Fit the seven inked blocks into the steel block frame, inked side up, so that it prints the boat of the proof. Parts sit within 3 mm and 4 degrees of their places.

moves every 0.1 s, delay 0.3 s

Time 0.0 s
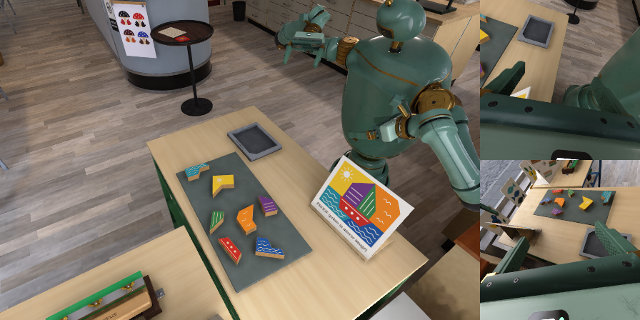C544 R559622499462550422414512550110e557635597 L600641426457556571584496554110e672661373

hold
R501497500 L501497501e504494499
R502490501e503491501 L502490501e511481498
R502483501e506483503 L502482500e516468498
R502477501500500501500e507478504 L502476501500500501500e516462499
R502472501e507475502 L501473501e512461499
R501471501e506474501 L500471500e508463499
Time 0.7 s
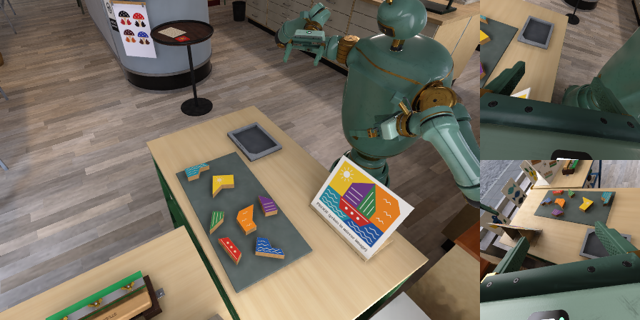C544 R559616499462550422414512550110e559631598 L600635426457556571584496554110e676653372

R500475500e505477501 L500474499e505469500
R500479500e505481502 L500479500e505474501
R500480500e505481502 L500480500e505475501
R500481500e505482502 L500481499e504476501
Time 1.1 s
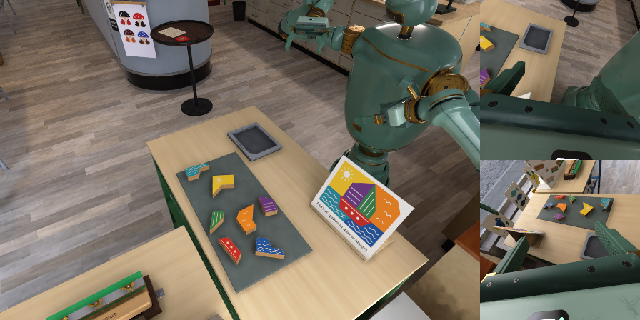C544 R560605499461550422414511550110e561620598 L601624426457556571584497554110e680638372

R499483500e505483502 L499483500e504478501
R499486500e505485503 L499486500e505478502
R499491500500500499500e505490503 L499491500e506481501
R500497500
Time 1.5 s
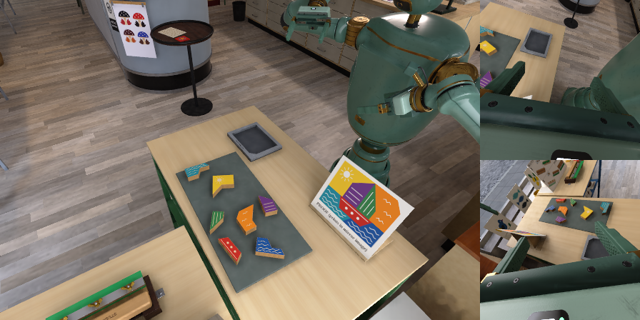C544 R559598499461550422414511550110e563612599 L600617426457556571584497554110e682627372

L500500499500499499500
hold
L500499500500500500500
hold
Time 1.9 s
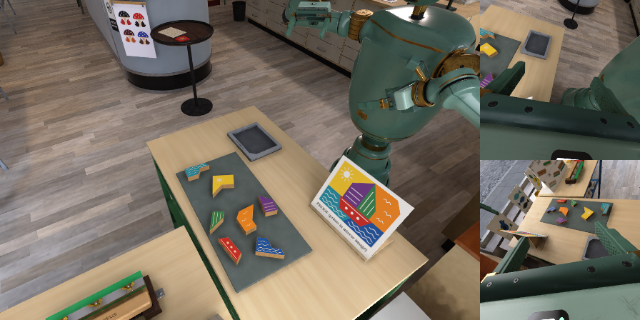C544 R559596499462550422414512550110e565609600 L600615426457556571584496554110e683622372

B500501498
B500502492
B501504483
B502507473
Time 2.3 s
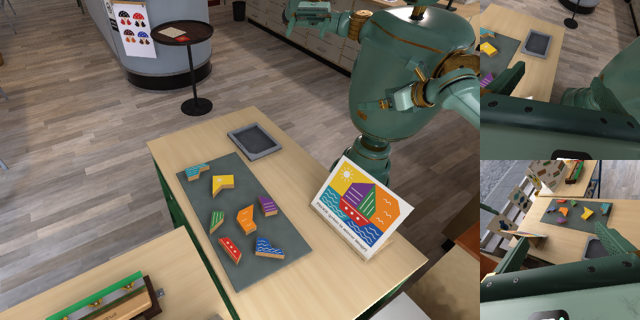C544 R559596499462550423414512550110e565609600 L600615426457556571584496554110e683622372

B503509464
B503511456
B504513448
B505514441
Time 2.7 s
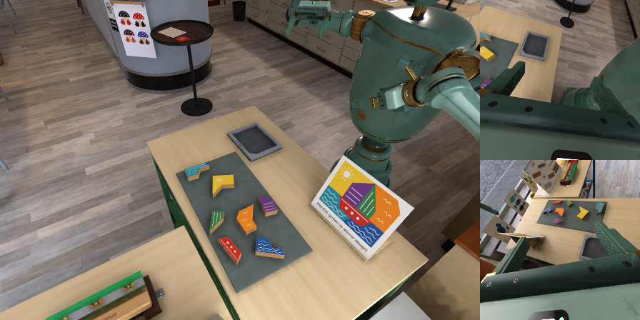C544 R559596505456550426418512557110e572609604 L594615429463556574588496547110e672622369

B505516435
B505517429
B506518425
B506519422
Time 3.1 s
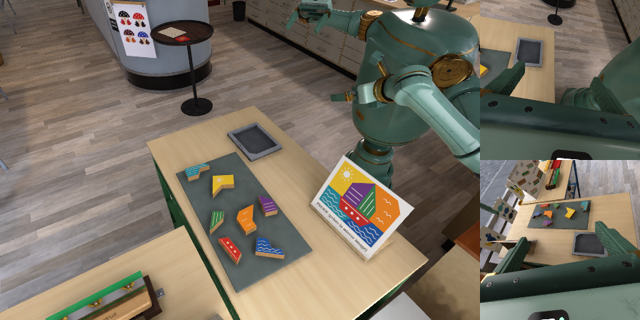C544 R559596517443550435430512570110e590609613 L581615437476556579595496531110e648622364

B506520420
R500500500 B507520420
B507520420
B506519420
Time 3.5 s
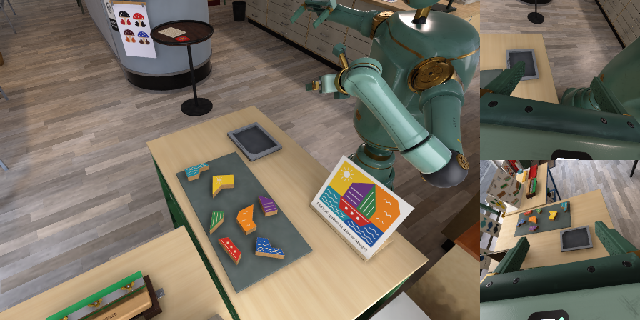C544 R565596536428550452450512586110e617609620 L565615453498556583600496505110e614622364

B506519423
B506518426
B506517431
B505516437
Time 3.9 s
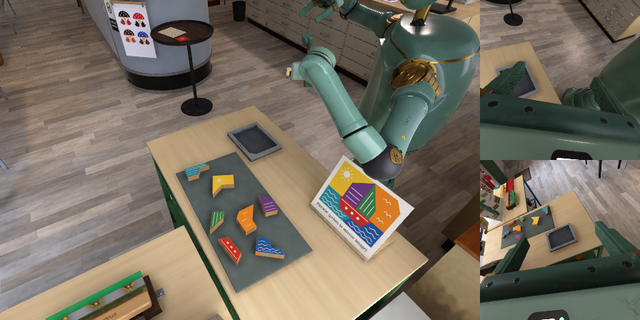C544 R573596549420550468470512595110e645609620 L555615468516556581599496484110e581622372

B504514443
B504512450
B503510457
B502508466
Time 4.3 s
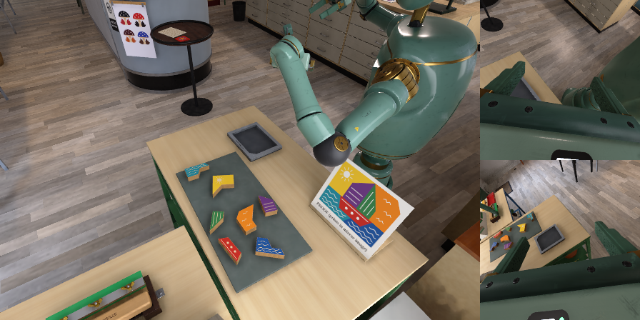C544 R584596561415550486490512599110e667609616 L549615485533556576593496463110e556622385

B502506475
L501499499 B501504485
B500502494
hold
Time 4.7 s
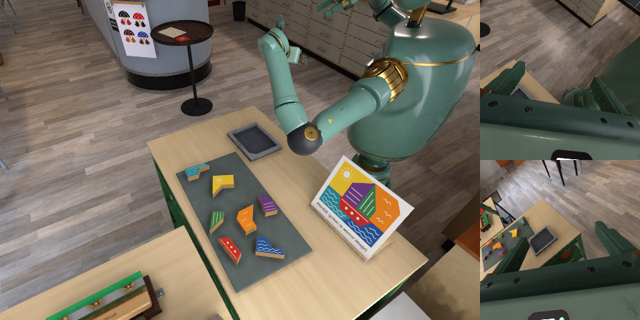C544 R589596565414550493499512599110e678609611 L547615493539556573589496455110e543622394

hold
hold
hold
L501499500
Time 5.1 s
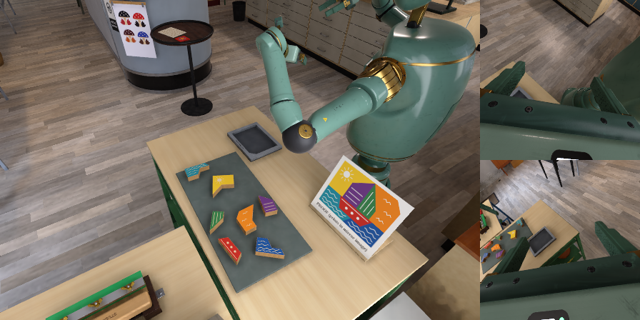C544 R589596565414550494500512599110e680609611 L547615493540556573589496454110e542622394

L502498501501501499500
L503497503503502498500e500499500
L504495504505502496500e502497496
L505493505506502495500e501497498
L505491507507502494500e500497499
L504488508509502492500e501496498
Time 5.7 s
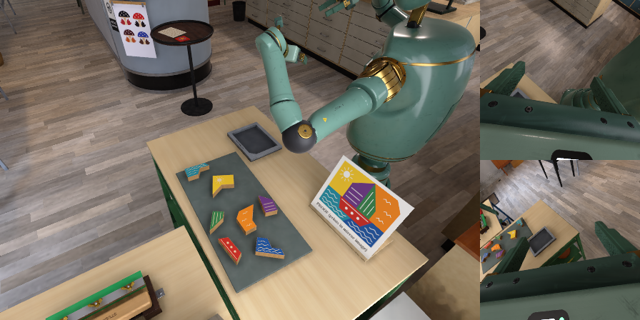C544 R589596565414550494500512599110e680609611 L548614494542553574588495453110e542622394

L503487509510501491500e502496496
L500485510511500489500e501496498
L495483511512498487500e501495497
L490482512513495486500e503496494
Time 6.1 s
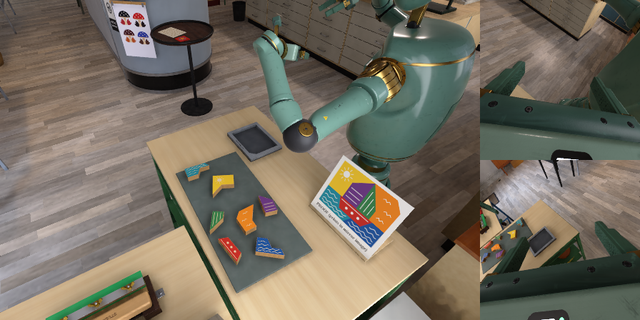C544 R589596565414550494500512599110e680609611 L550609498550537578586491449110e543620393

L483482512513491485500e503496495
L474483511513488483500e503494495
L465486510512485482500e504493493
L456492508510481481500e504495494
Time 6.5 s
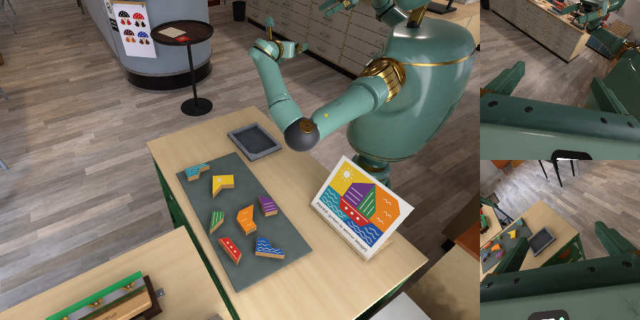C544 R589596565414550494500512599110e680609611 L547603503551515585586483451110e543619392

L447500505507477481500e504496495
L438511501504474480500e505495493
L432523495500471479500e505494493
L429537487495469478500e505493493
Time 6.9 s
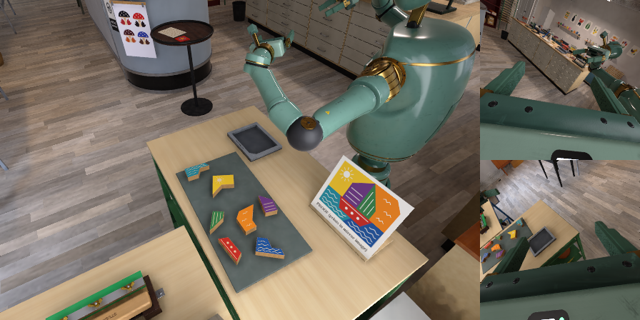C544 R589596565414550494500512599110e679609611 L530598507529490595589466469110e545616389

L428551477491468477500e506495492
L430565466487467475500e506497493
L435579454483465473500e505497494
L443588441480465470500e504496495
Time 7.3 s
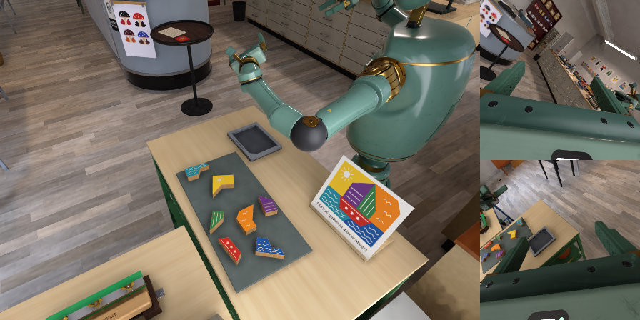C544 R589596565414550494500512599110e679609611 L501611504483491598578439508110e547614387

L454591431479465468500
L467585427479466468500
L478575424481465470500
L487563425483465473500
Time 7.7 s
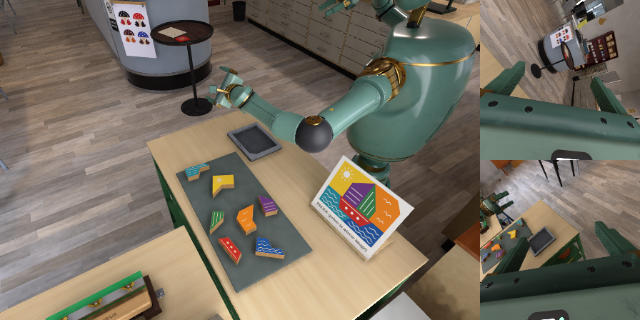C544 R589596565414550494500512599110e680609611 L474646483442532575532424557110e548613384

L494552426485465477500
L500542429486465480500
L505533432486466483500
L511525437486468486500
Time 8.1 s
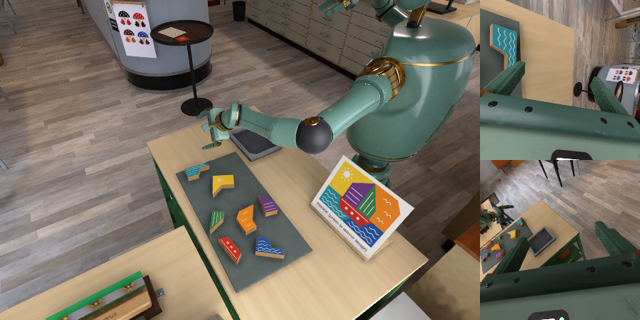C544 R589596565414550494500512599110e680609611 L465676450437573528467443575110e548615386

L515518441485470488500
L517512446486473489500
L518508453486475491500
L518504458486478493500
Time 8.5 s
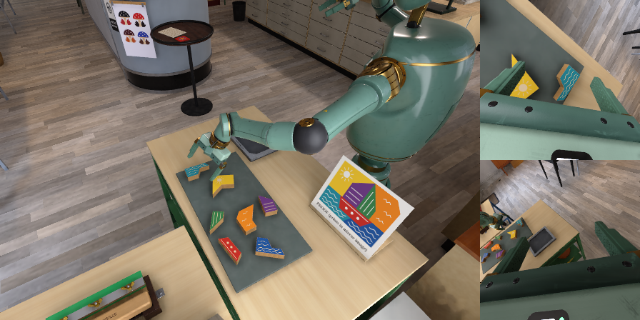C544 R589596565414550494500512599110e680609611 L467690421454587483423470556110e546617388

L517501464487481494500
L516499469489483495500
L514497474490486496500
L512496479491489497500
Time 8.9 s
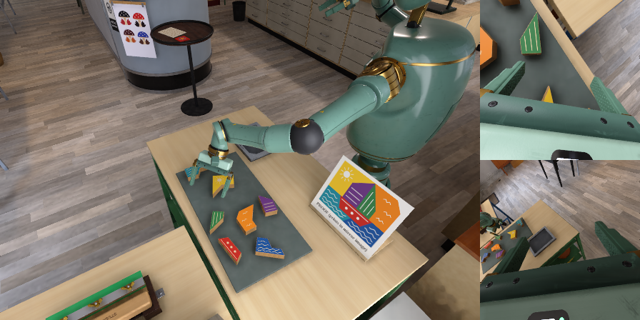C544 R589596565414550494500512599110e680609611 L475693401476585453405490530110e544620390

L510496484492491498500
L508497488494493498500
L505497492496495498500
L503498495497498499500
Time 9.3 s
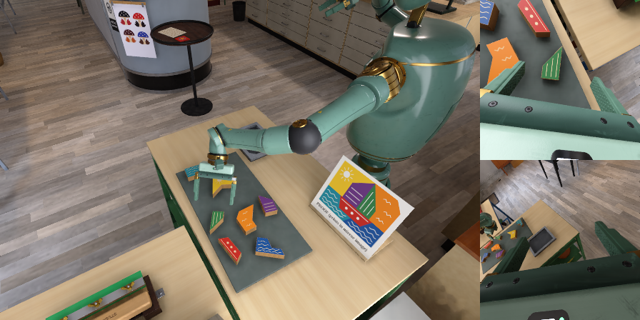C544 R589596565414550494500512599110e680609611 L480692390491578438401498512110e544621392

hold
hold
hold
L500506501500500500460
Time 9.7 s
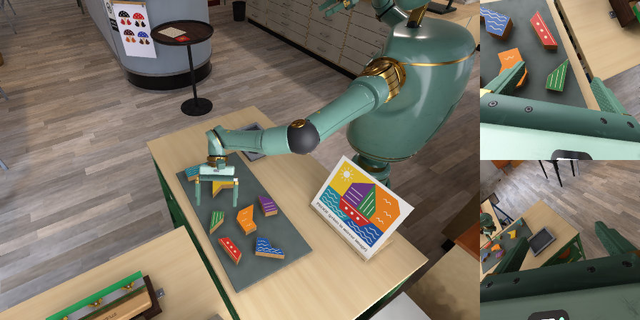C544 R589596565414550494500512599110e680609611 L482691387496574433400500506110e543621392

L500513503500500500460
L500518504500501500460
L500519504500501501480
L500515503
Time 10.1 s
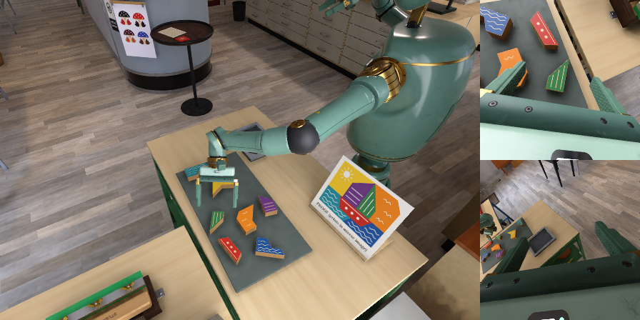C544 R589596565414550494500512599110e680609611 L482694388496574433400500506077e543623393

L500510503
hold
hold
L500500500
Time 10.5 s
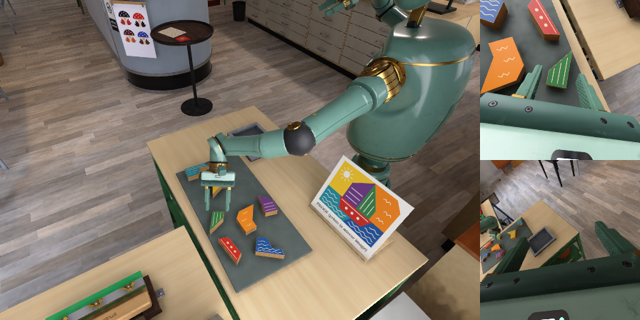C544 R589596565414550494500512599110e680609611 L482700389495574433400500507057e542626396

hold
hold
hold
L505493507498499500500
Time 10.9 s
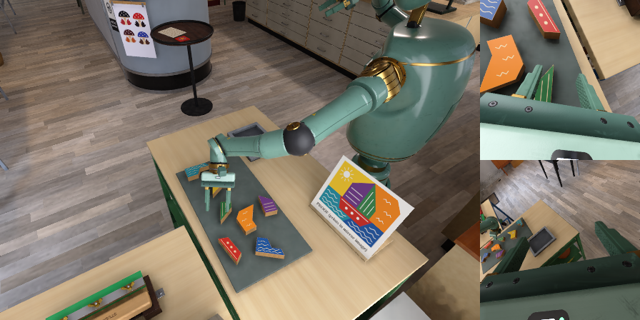C544 R589596565414550494500512599110e680609611 L482701389495574433400500507057e542626396

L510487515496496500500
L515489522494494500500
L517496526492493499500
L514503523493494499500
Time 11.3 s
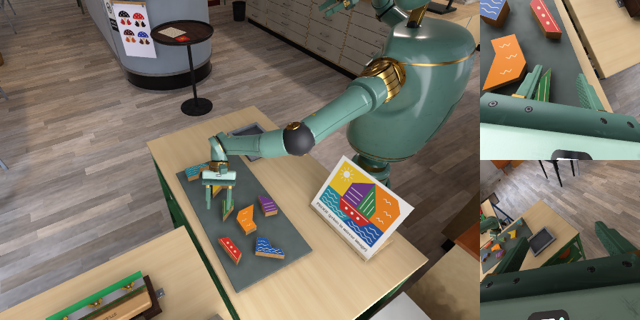C544 R589596565414550494500512599110e680609611 L484698392496572431400499505057e542626396

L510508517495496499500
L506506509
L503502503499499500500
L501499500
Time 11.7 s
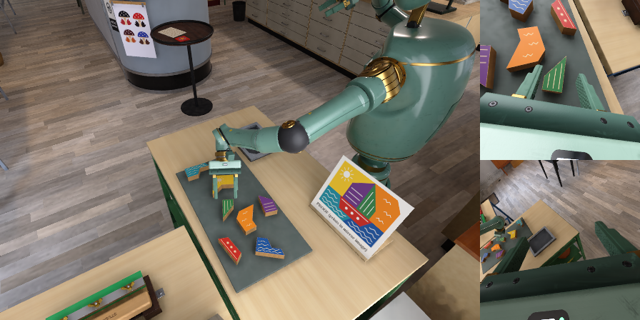C544 R589596565414550494500512599110e680609611 L490699402503566425400500497057e539629403

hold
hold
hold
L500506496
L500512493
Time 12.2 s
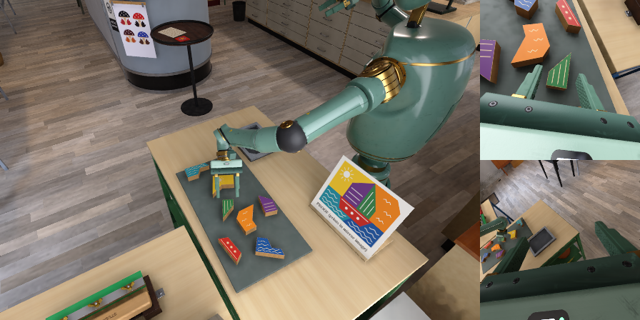C544 R589596565414550494500512599110e680609611 L491699403503565424400500496057e539630403

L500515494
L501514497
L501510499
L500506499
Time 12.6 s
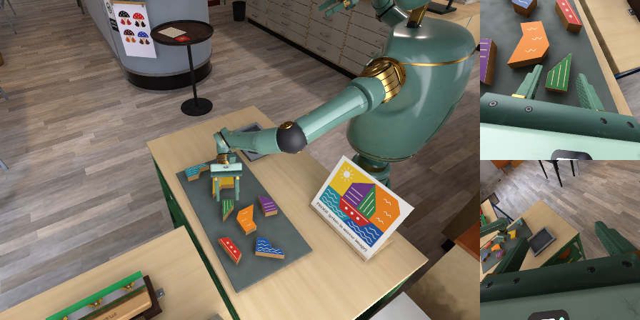C544 R589596565414550494500512599110e680609611 L491704400503565424400500496057e539632404

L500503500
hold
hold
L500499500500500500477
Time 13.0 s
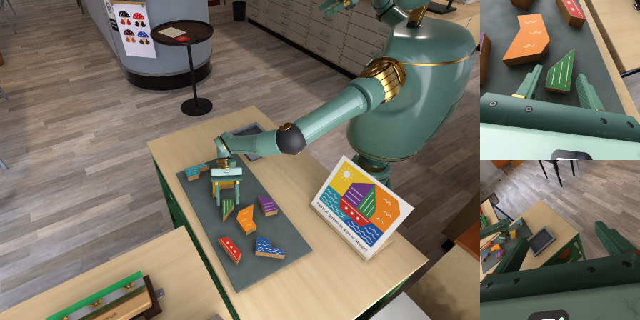C544 R589596565414550494500512599110e680609611 L491707400503565424400500496057e539634405

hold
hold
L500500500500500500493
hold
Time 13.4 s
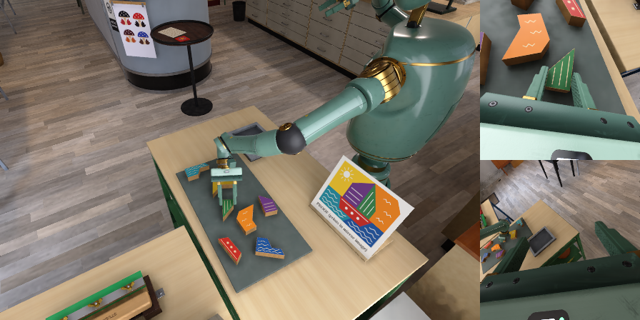C544 R589596565414550494500512599110e680609611 L491707400503565424400500496038e539634405

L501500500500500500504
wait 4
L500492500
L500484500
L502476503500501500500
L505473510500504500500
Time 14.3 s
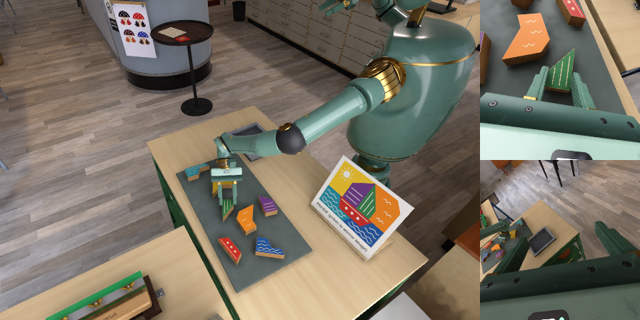C544 R589596565414550494500512599110e680609611 L491706400503565424400500496038e539633405

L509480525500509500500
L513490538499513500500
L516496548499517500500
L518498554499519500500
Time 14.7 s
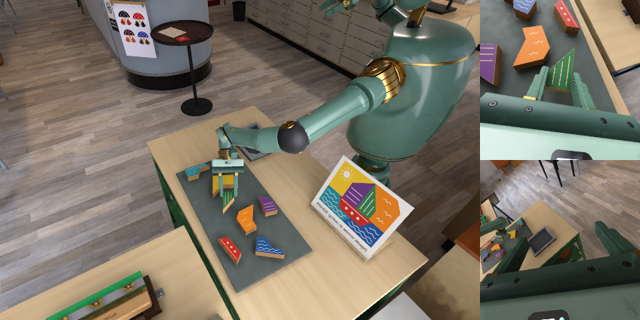C544 R589596565414550494500512599110e680609611 L493696406497565424400500503038e540628401

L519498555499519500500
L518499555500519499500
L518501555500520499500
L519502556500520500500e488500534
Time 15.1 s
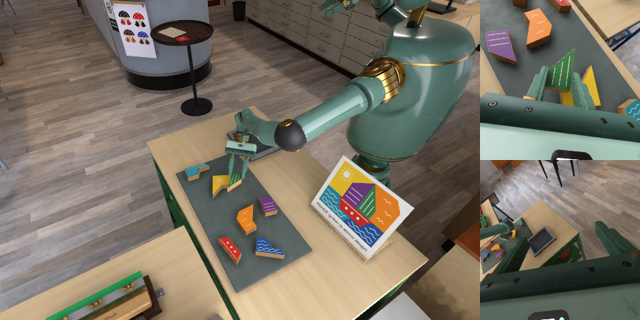C544 R589596565414550494500512599110e680609611 L501695428477565427405499530038e538630406

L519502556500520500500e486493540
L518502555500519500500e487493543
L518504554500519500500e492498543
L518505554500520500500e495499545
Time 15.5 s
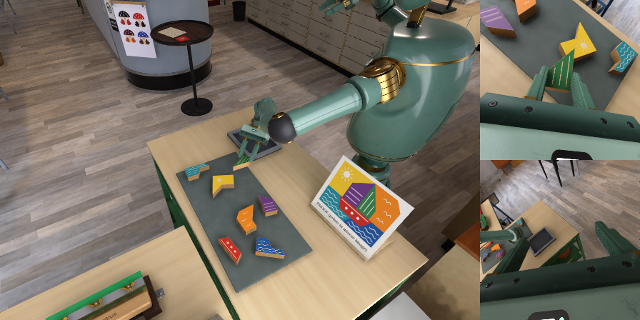C544 R589596565414550494500512599110e680609611 L509696453456565438418500558038e533631420

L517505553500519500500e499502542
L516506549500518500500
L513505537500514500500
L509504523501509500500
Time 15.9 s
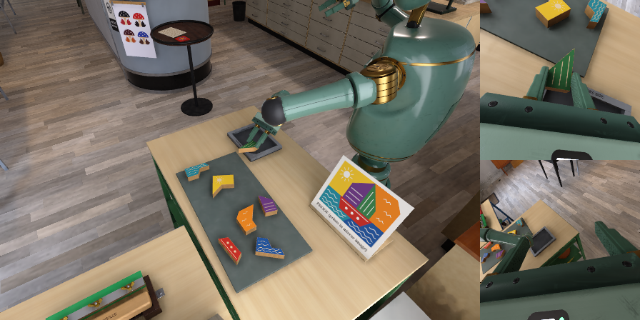C544 R589596565414550494500512599110e679609611 L517698476440564453438500579038e531630440

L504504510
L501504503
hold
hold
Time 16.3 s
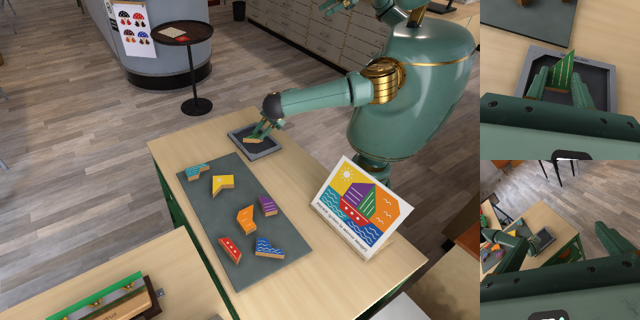C544 R589596565414550494500512599110e680609611 L521700488434565462450500587038e533634448

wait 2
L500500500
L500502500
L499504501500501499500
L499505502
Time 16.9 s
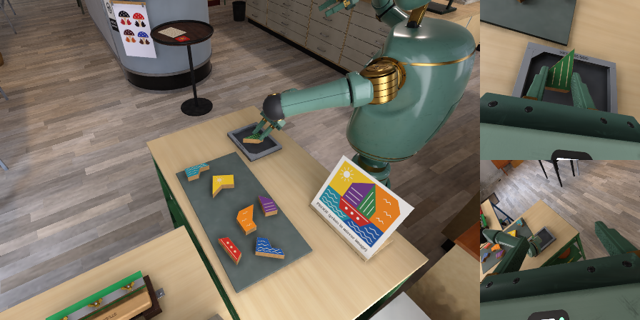C544 R589596565414550494500512599110e680609611 L521701488434565462450500587038e533634448

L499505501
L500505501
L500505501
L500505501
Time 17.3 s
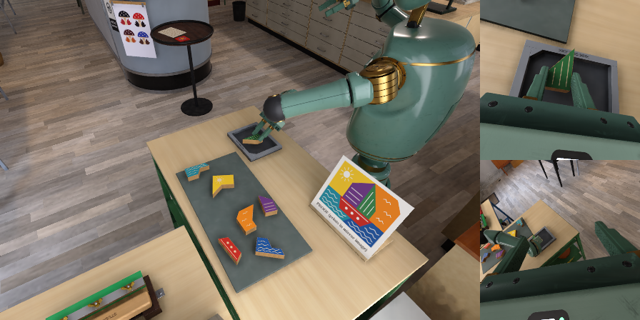C544 R589596565414550494500512599110e680609611 L521703489434565463451500587038e533636448

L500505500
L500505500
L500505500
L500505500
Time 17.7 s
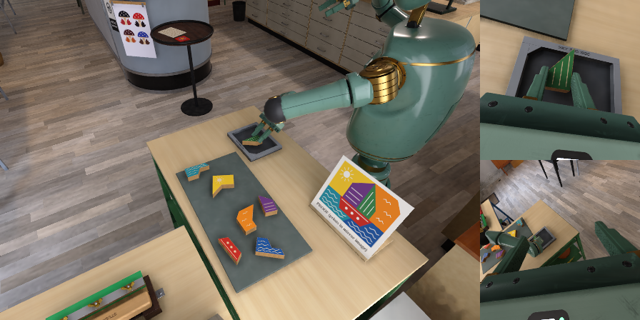C544 R589596565414550494500512599110e680609611 L521706489434565463451500587038e534637448

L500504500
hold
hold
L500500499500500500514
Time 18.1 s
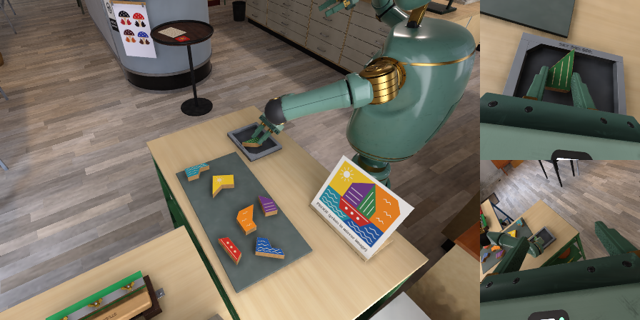C544 R589596565414550494500512599110e680609611 L520708489434565463451500587038e535639448

L500500499500500500506
hold
hold
hold
hold
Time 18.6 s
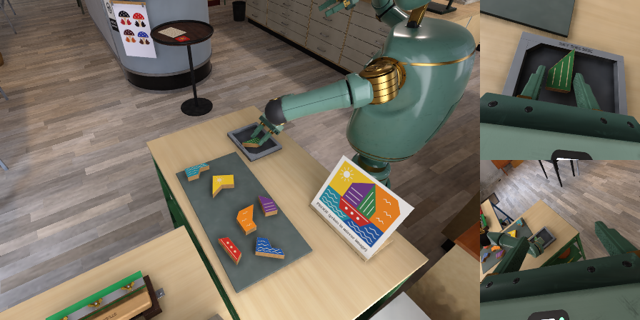C544 R589596565414550494500512599110e680609611 L520708489434566463451500587044e535639448

L500491500
L500481499
L500476495500500499500
L499477487501500497540
L497484473503500495540
L496492459505499492540
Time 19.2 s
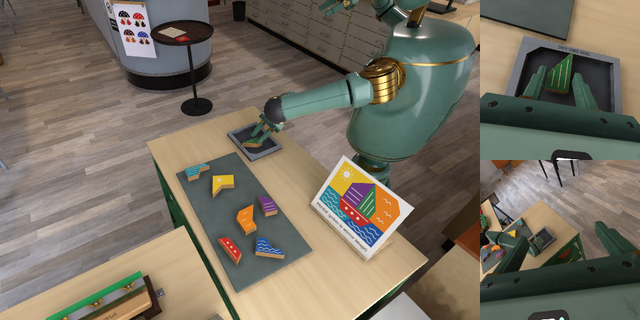C544 R589596565414550494500512599110e680609611 L520703489434566463451500587044e533635446

L496496449506499490516
L495497444507500489500
L494498442507500488500
L495498442507500488500
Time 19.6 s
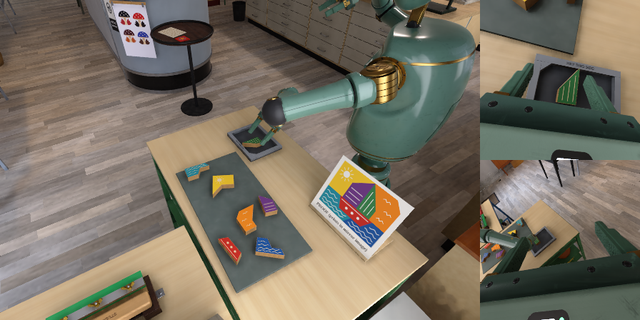C544 R589596565414550494500512599110e680609611 L519697475441574467451500587100e532629424

L495499442507500488500
L495500442507500488500
L494501443507500488500
L495502443507500488500
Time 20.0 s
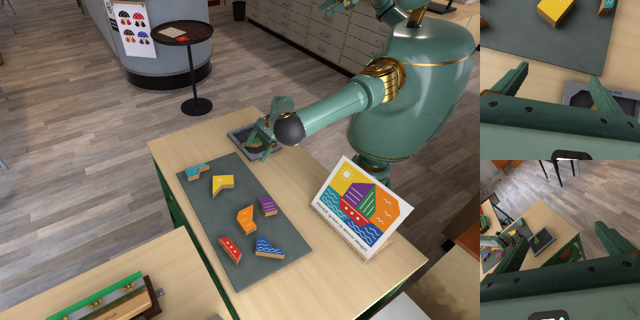C544 R589596565414550494500512599110e680609611 L516696450456586475451500587100e542619393

L494503443507500489500
L494504442507500489500
L495505442508500488500e527487482
L495505444508500488500e520493488
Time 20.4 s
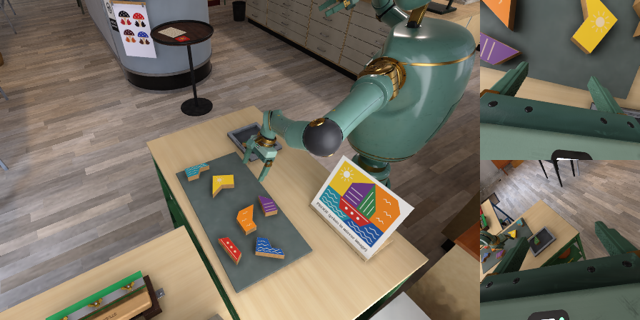C544 R589596565414550494500512599110e680609611 L512697422474595485451500587100e558608375

L494506446507501489500e511496494
L495507450506501490500e503501498
L496505462504500493500
L498503476503500495500
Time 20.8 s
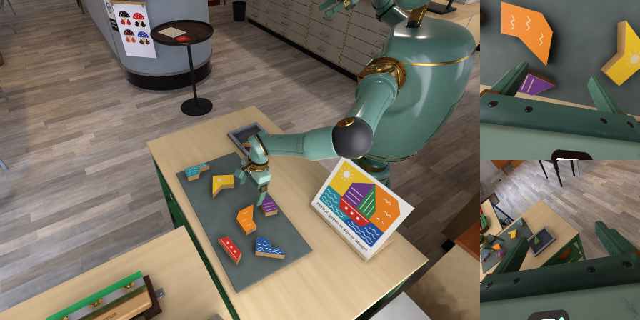C544 R590596565414550494500512599110e679609611 L510699397492600495451500587100e567604370

L500502488
hold
L500500500
hold
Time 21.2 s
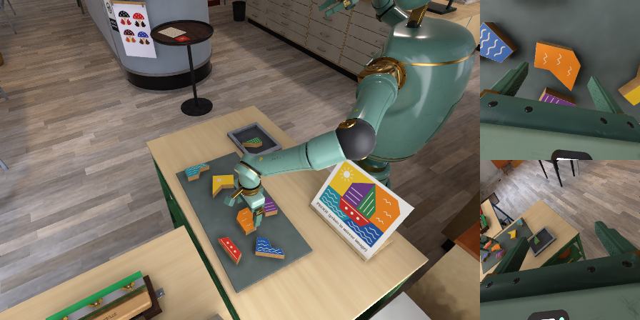C544 R589596565414550494500512599110e680609611 L508701385500600500451500587100e566605370

L500501500
L501506501
L501512501
L500514500
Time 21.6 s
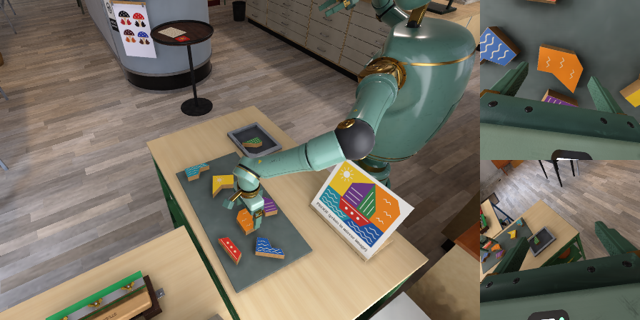C544 R589596565414550494500512599110e680609611 L508701385500600500451500587100e566605370

L500514500
L500510500
L500506500
hold
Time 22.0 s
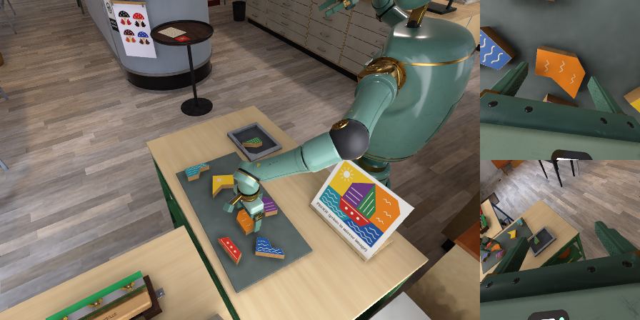C544 R589596565414550494500512599110e680609611 L508707385500600500451500587100e563607372

hold
hold
L500500500500500500477
hold
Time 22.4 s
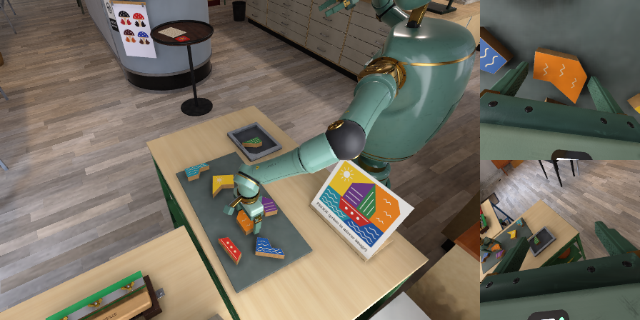C544 R589596565414550494500512599110e680609611 L508709385500600500451500587100e563607372

hold
L501500500500500500492
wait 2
L500492500
L500483500
